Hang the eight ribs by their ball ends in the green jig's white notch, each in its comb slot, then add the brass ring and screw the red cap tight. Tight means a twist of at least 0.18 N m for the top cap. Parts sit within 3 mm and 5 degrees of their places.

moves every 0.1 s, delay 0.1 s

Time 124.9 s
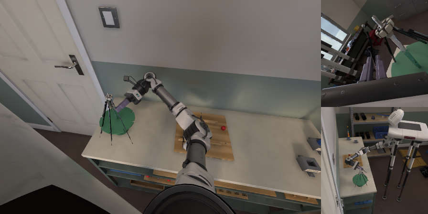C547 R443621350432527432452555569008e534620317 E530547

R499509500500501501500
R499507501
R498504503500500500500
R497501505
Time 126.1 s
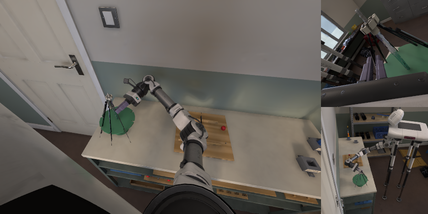C547 R440628354430528434449546573008e531621317 E530547

R499501501
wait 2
R500500500500500500510
R500500500500500500506
hold
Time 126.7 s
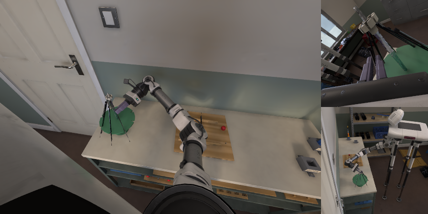C547 R439629354430528435448543574008e530621317 E530547

hold
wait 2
R503499503
R509497509
R513497511505500499500
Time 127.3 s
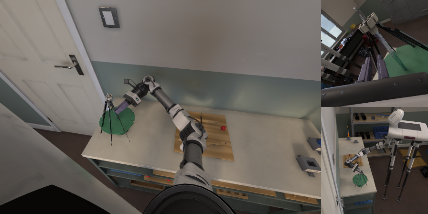C547 R440628355430528435448543574014e530621317 E530547

R512500509514500496500
R512503506522500494500
R514506504525499493500
R518509503526499492500
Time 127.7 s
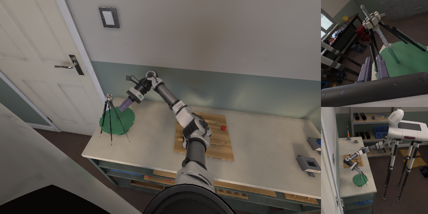C547 R445628358431543441450531581014e535617318 E530547

R522510502527499492500
R527512501527499493500
R530512500527499493500
R534514498527499492500
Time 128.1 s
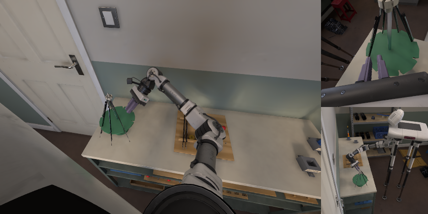C547 R454633359438569463451503587014e547615313 E530547

R537515496526499492500e535508470
R541516495526498493500
R544517494526498493500
R548518493527498493500
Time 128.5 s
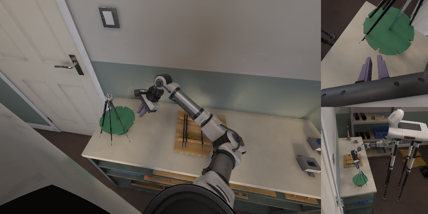C547 R467638358446583489449478583014e562617301 E530547

R551519491526498492500
R553519490526498492500e528520432
R555519489526498493500e521523423
R557519488526497493500e515522414
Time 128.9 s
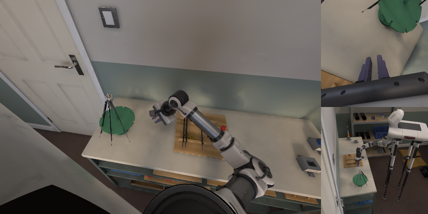C547 R491647355456586526443451565014e576625276 E530547

R560520487526497492500e506519409
R561520487526497492500
R560520486526497493500
R556518487524497493500
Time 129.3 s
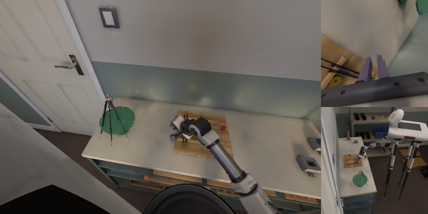C547 R516656349463574556434436540014e579633238 E530547

R549515489521498494500e489492440
R537511492516498495500e492491460
R525507494511498497500e497491477
R513504497505499498500
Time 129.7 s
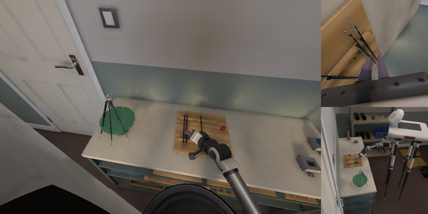C547 R535662345466557574428433519014e574630211 E530547

R506501499502500499500
hold
hold
hold
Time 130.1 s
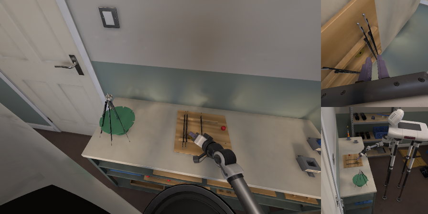C547 R540663344466552578426433513014e574629208 E530547

hold
hold
R499500500
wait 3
R500502502
R500504503
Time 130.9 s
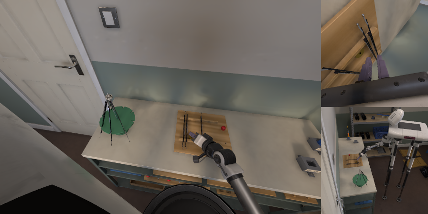C547 R540663344466553578426433513014e574629208 E530547

R501504504500499501500
R501505504
R499506506
R496508509
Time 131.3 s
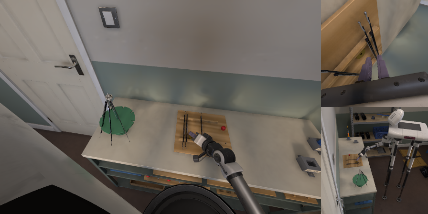C547 R540665346465552578427433512014e575629210 E530547

R494510512
R494512513
R495511512
R495509511
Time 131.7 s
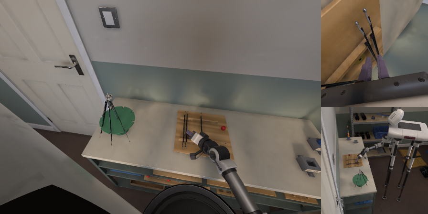C547 R538670351465552578427433512014e574633215 E530547

R496506508
R498504505
R500502502
hold
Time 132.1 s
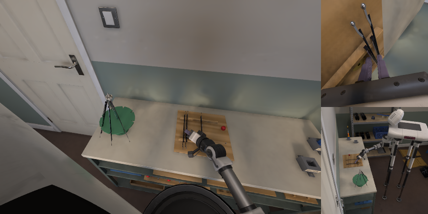C547 R536672354465552578427433512014e574635219 E530547

hold
R500500500500500500486
hold
hold
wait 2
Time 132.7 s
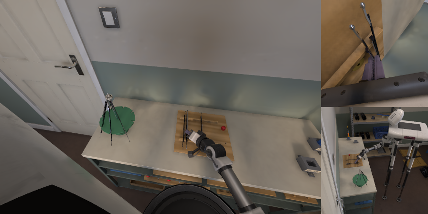C547 R536672354465552578427433512002e574635219 E530547

hold
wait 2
R500492500
R499482500498501500500e501500502
R492471501491504503500e500503511
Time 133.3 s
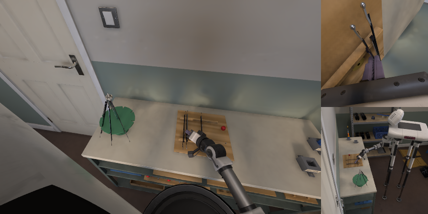C547 R536671354465552578427433512002e574635219 E530547

R485465503484509506500e502505524
R475461505480512507500e506503542
R465460506478514508500
R458461507478515508500
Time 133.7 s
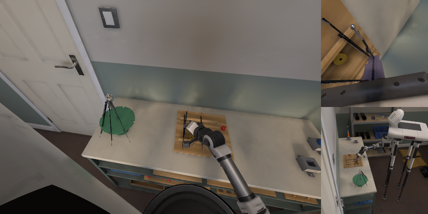C547 R530657355469565569434432533002e575636229 E530547

R454463507478516508500
R451465506478517507500
R447468506478517507500
R444471506479517506500
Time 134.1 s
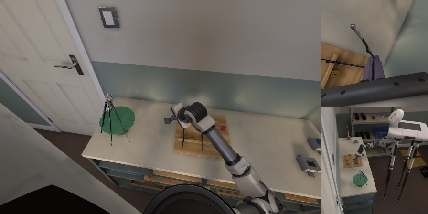C547 R511641357475582552453443567002e577630262 E530547

R442473506480518506500
R440476505480519505500e467461573
R438480504480519504500e468446566
R437483503481520503500e463446558
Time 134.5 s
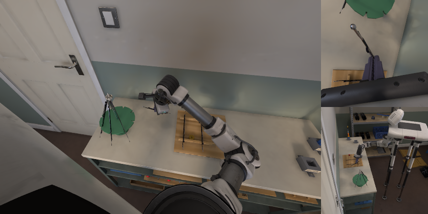C547 R487629360479593531478465591002e567616297 E530547

R437487503482520503500e457455548
R443491502484518502500e453471538
R453495501487515501500e458484527
R467498500491511501500e468494517
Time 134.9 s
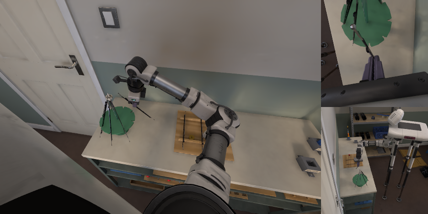C547 R461623361482598510506491599002e549596318 E530547

R480498501495507501500
R491499501497503501500
hold
R500501500500500500500
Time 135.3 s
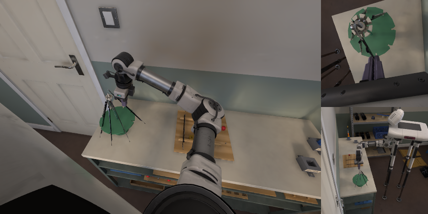C547 R450622361482598502517501599002e539594323 E530547

hold
R501501500
R502505499
R504510498
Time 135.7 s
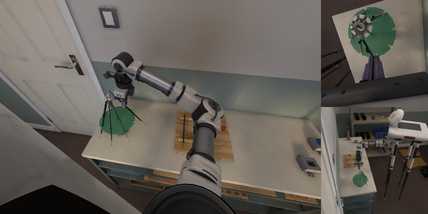C547 R451622361482598502517501599002e539595323 E530547

R505513498501500500500
R505513499
R504513498
R504513499500500501500
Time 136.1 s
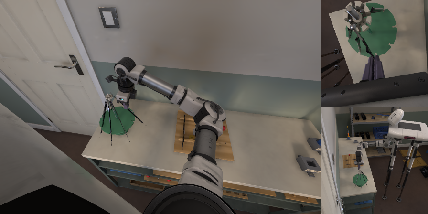C547 R452627360482598503517500599002e541597322 E530547

R501510500
R499507500
R496504500
R495502501
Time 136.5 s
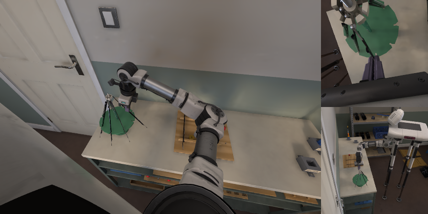C547 R453631360481598503517500599002e543600320 E530547

R494501501
R494501501500500501500
R494502501501500503500
R494504501501500505500
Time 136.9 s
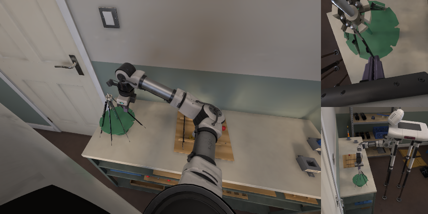C547 R451632360481598503517500599002e541600321 E530547

R495506501501500506500
R495506501502500507500
R495505501501500506500
R496504500501500504500
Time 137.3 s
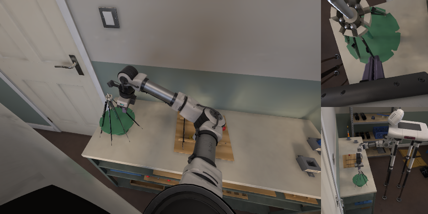C547 R448634361472596505517500598002e543604319 E530547

hold
R499501500500500501500
R500500500
hold
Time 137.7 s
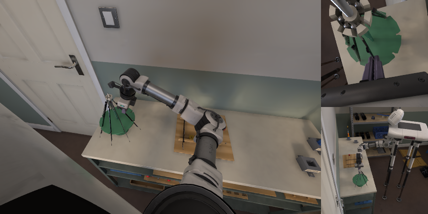C547 R447635361469595506517500598002e543606318 E530547

hold
hold
R500500500500500500510
R500500500500500500507
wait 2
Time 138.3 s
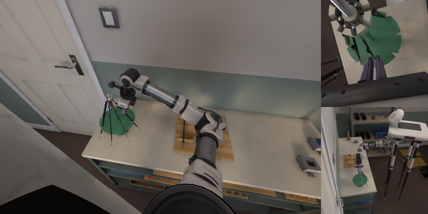C547 R447635361469595505517500598012e543606318 E530547

R501495500
R504487499
R510485499505497499500
R518491498512493496500e518496492
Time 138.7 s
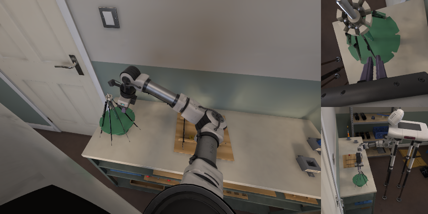C547 R448632361469595506517499599008e544605318 E530547

R528500496518489494500e528501484
R539509493522487493500e539505473
R547516491523486492500e547509462
R551520490522485492500e550512452
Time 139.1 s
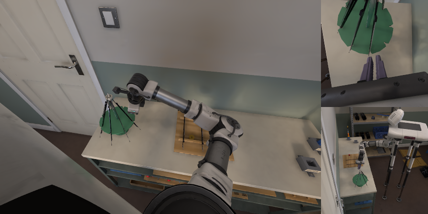C547 R462633359474592528500471596008e555605312 E530547

R554522489521484492507e552513441
R556523488521483492500
R557524487520483492500
R558525486519483492500
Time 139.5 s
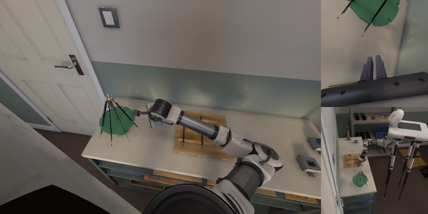C547 R485643354475583551473444578009e577610287 E530547

R559525486519482491500
R559524486518481491500
R558524485517480491500
R558524486516479491500
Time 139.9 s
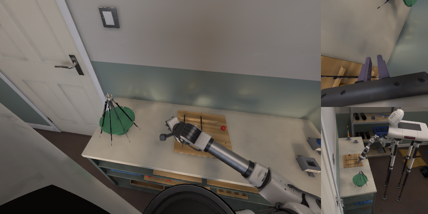C547 R510653348469570564448431550015e591608250 E530547

R554522486514480491500
R547518488512483492500
R535513490509487494500
R523508494506492496500
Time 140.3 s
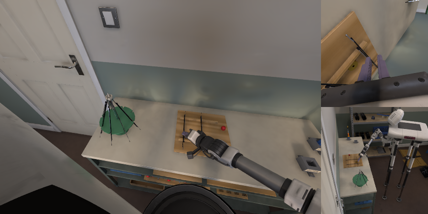C547 R532662343459561567430432520015e595586233 E530547

R512505497503495498500
R504502499501498499500
hold
hold
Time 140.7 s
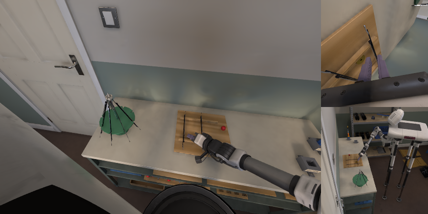C547 R536664341457560567427433512015e596576236 E530547

hold
R495506510
R491513518500499500500
R490515518
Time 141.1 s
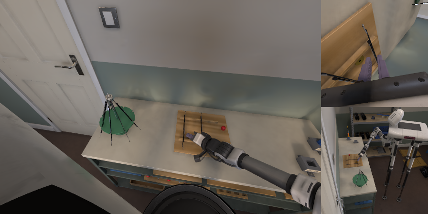C547 R535666344457560567427433512015e596578237 E530547

R493513513
R494510509
R495508507
R496506505
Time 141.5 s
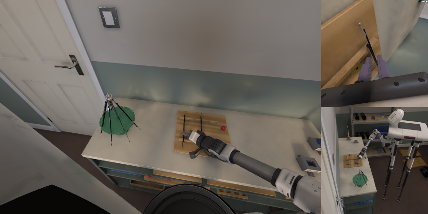C547 R532671349456560567427433512015e595586243 E530547

R498504504
hold
hold
R500500500500500500485
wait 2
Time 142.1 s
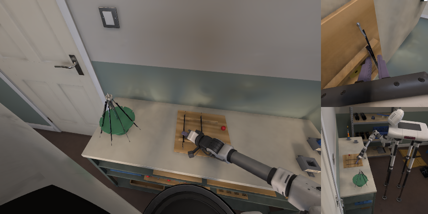C547 R531672351456560567427433512015e595590244 E530547

hold
hold
hold
hold
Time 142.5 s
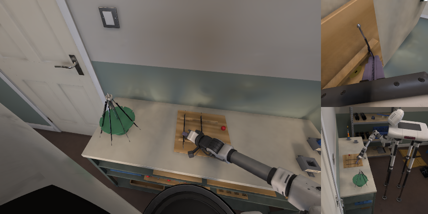C547 R531672351456560567427433512002e595590244 E530547

hold
R501492500
R498483501499501500500
R486473505494504500500
R473468509488508500500e499494517
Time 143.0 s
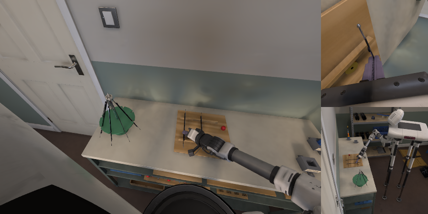C547 R530668351457561567427433514002e595587244 E530547

R462466512484510499500e497496533
R455467514483510499500e493496549
R452469515483510499500e488489561
R451471515483510499500e481480569
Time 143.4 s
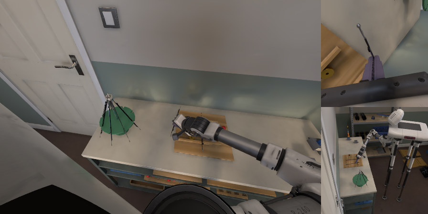C547 R513653356466576556430440539002e594584257 E530547

R451471515482509499500
R450473515481509500500
R449473515481509500500
R448474514480508500500
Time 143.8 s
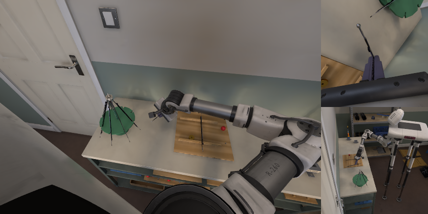C547 R492642362474589537437455563002e583575286 E530547

R448474513479506500500
R447474513477505501500
R445476512476503502500
R445478512477502503500
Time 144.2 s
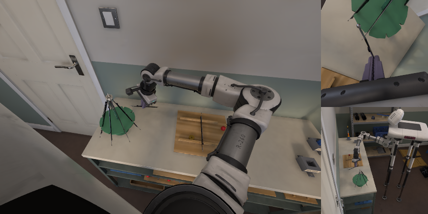C547 R469630368475597509443478579002e563569310 E530547

R450482510480500503500
R459485509485498503500
R472490507491498502500
R483494505495499501500
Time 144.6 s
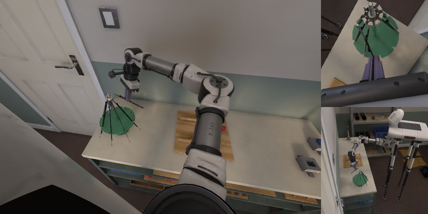C547 R450623371472594482442498582002e539570324 E530547

R492498503498500501500
R498500501
hold
hold
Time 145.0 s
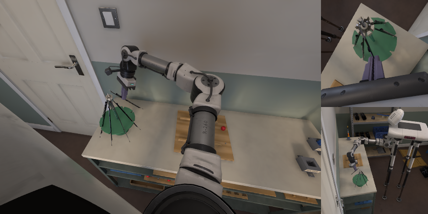C547 R446622372471593479442500581002e533571326 E530547

hold
hold
hold
R501500501
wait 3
R501506501
